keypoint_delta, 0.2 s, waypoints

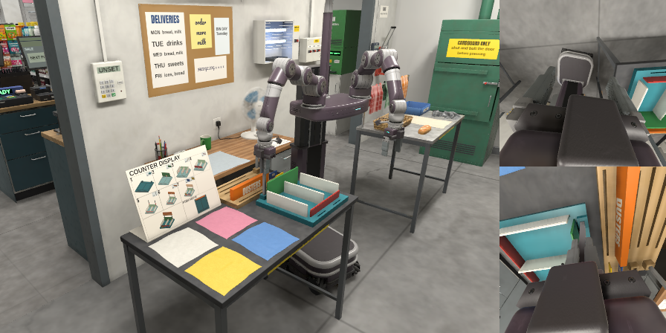R 65 661 1584, 0 100 0, -76 0 65, 11. L 698 609 1697, 0 100 0, -83 0 -56, 94. Base. Camera 832, 0 37 93, 100 1 0

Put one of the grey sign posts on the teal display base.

R500506501491500507508501492 L500500500500500500500500500 B500500500
